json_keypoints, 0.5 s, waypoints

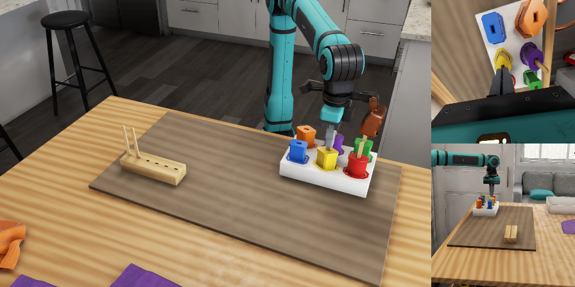R 430 362 1013, 0 0 -100, -98 -21 0, 2. Camera 1287 686 1652, -62 -52 -59, -62 78 -4
{"arm": {"points": [429.4, 361.9, 1133.2, 440.6, 364.6, 1013.3, 418.9, 360.0, 1013.2]}}

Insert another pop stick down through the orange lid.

{"arm": {"points": [429.9, 362.2, 1132.9, 448.7, 366.5, 1012.9, 411.3, 358.5, 1012.8]}}
